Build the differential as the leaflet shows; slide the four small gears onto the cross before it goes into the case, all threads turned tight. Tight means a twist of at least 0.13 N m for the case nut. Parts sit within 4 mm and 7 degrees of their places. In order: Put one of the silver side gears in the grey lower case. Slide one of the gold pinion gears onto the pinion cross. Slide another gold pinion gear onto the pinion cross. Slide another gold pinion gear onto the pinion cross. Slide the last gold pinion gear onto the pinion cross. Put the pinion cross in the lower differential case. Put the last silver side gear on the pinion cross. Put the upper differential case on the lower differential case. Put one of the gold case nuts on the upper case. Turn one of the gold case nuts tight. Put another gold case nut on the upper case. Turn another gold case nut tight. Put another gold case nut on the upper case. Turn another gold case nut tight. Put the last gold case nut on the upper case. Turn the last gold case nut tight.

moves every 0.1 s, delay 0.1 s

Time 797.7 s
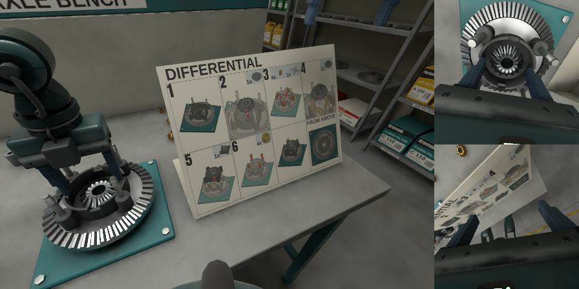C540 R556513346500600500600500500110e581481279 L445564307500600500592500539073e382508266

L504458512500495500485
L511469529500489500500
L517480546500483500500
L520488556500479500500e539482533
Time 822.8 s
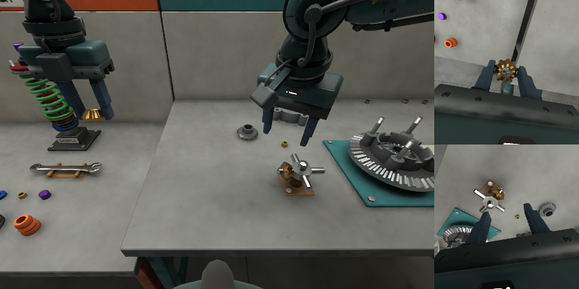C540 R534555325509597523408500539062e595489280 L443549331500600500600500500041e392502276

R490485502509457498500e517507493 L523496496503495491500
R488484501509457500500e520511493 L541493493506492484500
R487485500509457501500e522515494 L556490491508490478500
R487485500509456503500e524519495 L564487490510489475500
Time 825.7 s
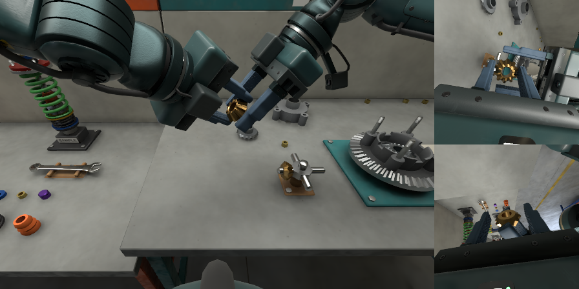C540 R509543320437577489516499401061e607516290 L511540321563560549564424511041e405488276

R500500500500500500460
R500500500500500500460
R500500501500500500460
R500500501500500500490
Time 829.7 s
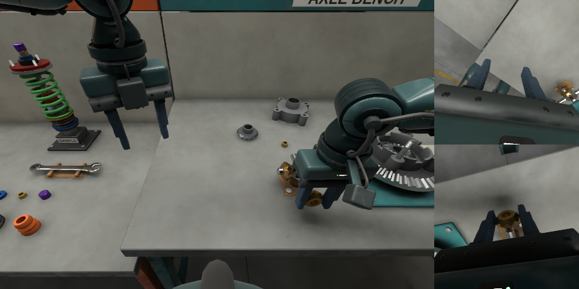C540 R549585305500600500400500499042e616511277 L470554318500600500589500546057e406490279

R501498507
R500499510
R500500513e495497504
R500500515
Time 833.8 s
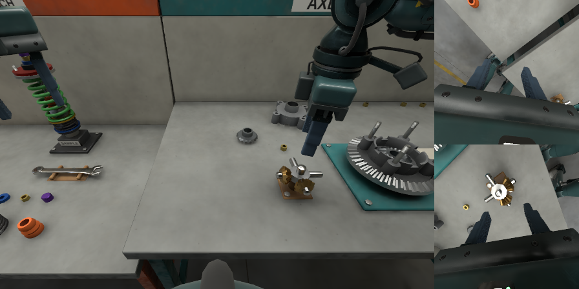C540 R545557321500600500465500406062e609506282 L429537317500600500579500561057e384499259

R500475500e500478499 L500474500e501478501
R500478500e500479499 L500478500e501479501
R500480500e500480500 L500481501e500480500
R500481500e501481500 L500482500e500481500
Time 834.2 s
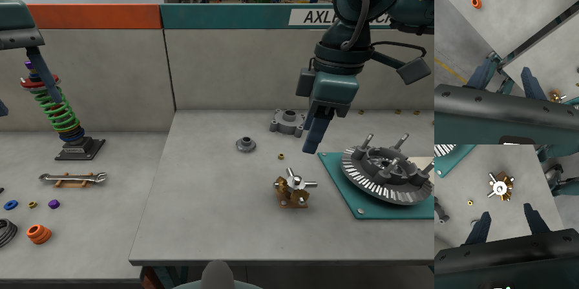C540 R545556321500600500465500406062e609505282 L429536317500600500579500561057e384499259

R500482500e501481500 L500482500e500481500
R500481500e501480500 L500481500e500480500
R500485500e501481500 L500485500e499481500
R500492500e501487500 L500492500e499488500
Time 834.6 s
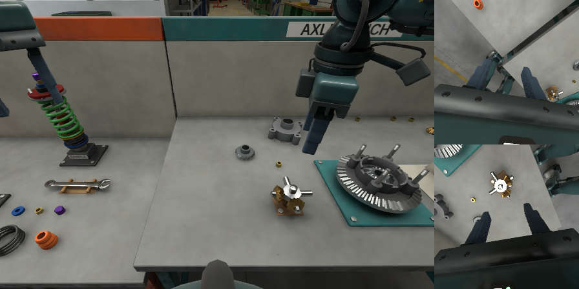C540 R545557321500600500465500406062e609505282 L430537317500600500579500561057e384499259

hold
hold
hold
hold
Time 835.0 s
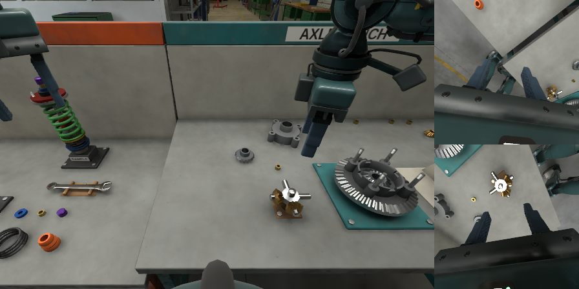C540 R545558321500600500465500406062e609506282 L429538317500600500579500561057e384499259

hold
hold
B500497495
B500493488
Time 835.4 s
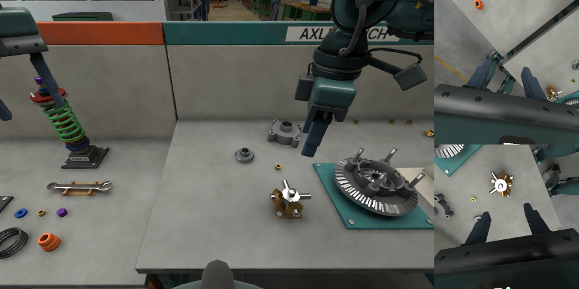C540 R545557321500600500465500406062e609505282 L430538317500600500579500561057e384499259

B499488479
B499483471
B499479462
B498476456
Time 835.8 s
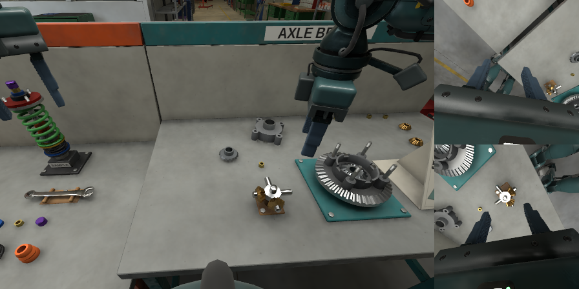C540 R545557321500600500465500406062e609505282 L430538317500600500579500561057e384499259

B497472450
B497469445
B497467441
B497465437
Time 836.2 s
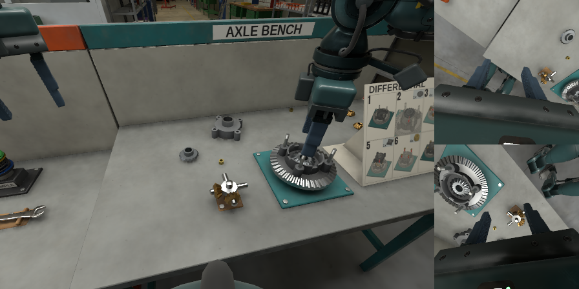C540 R545557320500600500465500406062e609505282 L430538317500600500579500561057e384499259

B497464436
B497464436
B496464436
B496465437
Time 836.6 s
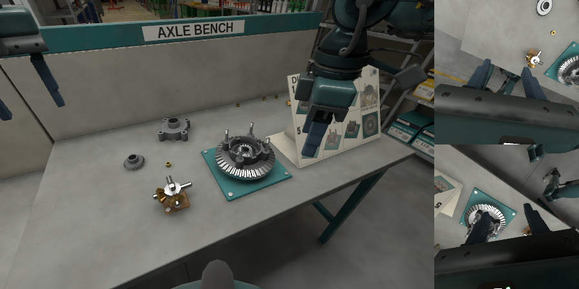C540 R545558320500600500465500406062e609505282 L430538317500600500579500561057e384499259

B497467440
B498469445
B498472450
B498476457
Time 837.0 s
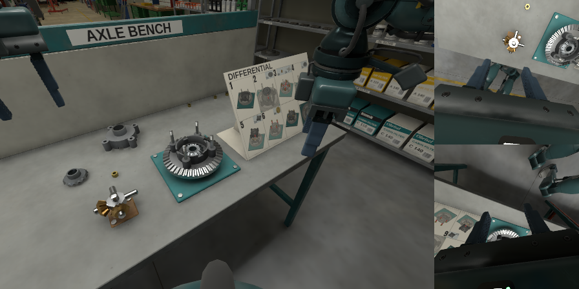C540 R545558320500600500465500406062e609505282 L429538317500600500579500561057e383499259

B498479463
B499484470
B499488478
B500493487
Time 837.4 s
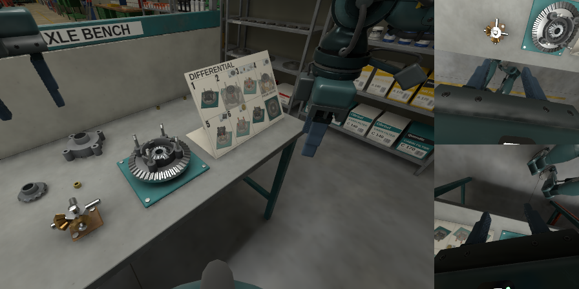C540 R545558321500600500465500406062e609505282 L429538317500600500579500561057e383499259

B501497495
B504501493
B511502483
R500500501 B519503470
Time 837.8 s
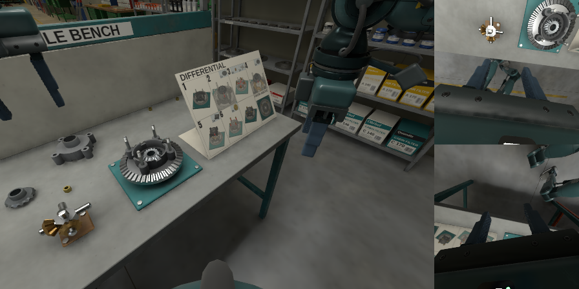C539 R545557321500600500465500406062e609506282 L430537317500600501579500561057e384499260

B526503458
B532503449
B537504440
B541504435
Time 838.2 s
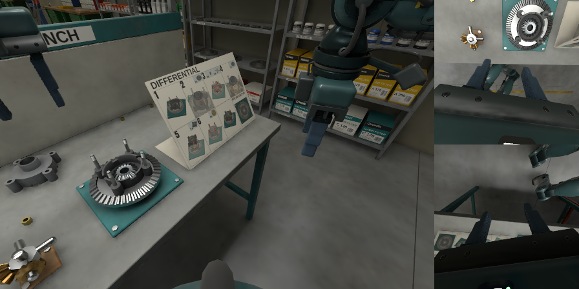C540 R545557321500600500465500406062e609505282 L430538317500600500579500561057e384499259

B544504429
B546504425
B547504425
B546504426
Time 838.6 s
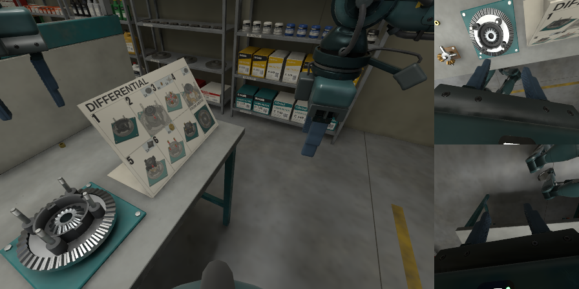C540 R545557321500600500465500406062e609505282 L430538317500600500579500561057e384499259

B545504427
B542504432
B538504439
B533504446
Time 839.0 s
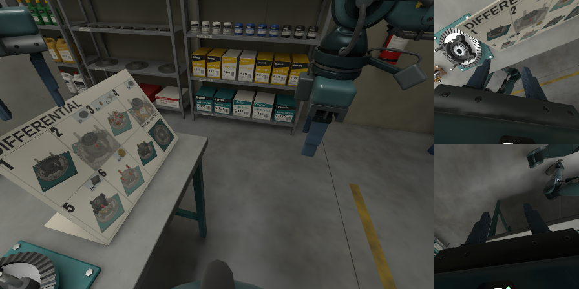C540 R545557321500600500465500406062e609505282 L430538317500600500579500561057e384499259

B527503456
B520502467
B514502477
B507501489
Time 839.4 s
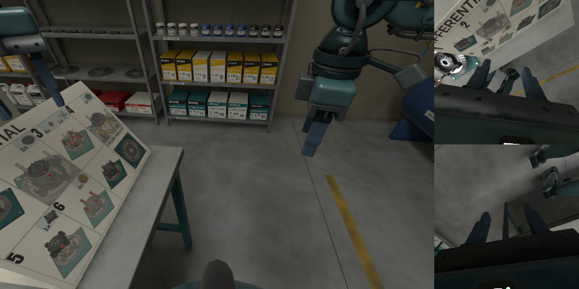C540 R545557321500600500465500406062e609505282 L429538317500600500579500561057e384499259

hold
hold
hold
hold
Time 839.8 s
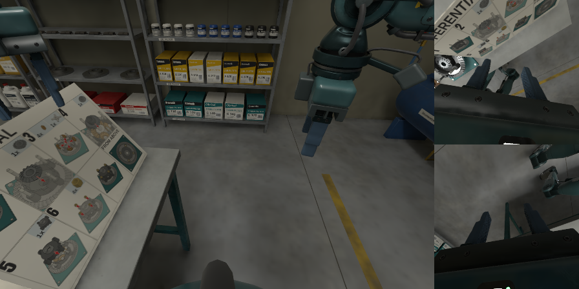C540 R545557321500600500465500406062e609505282 L429537317500600500579500561057e384499259

hold
hold
L491501502
L480502504501500501500e491512498
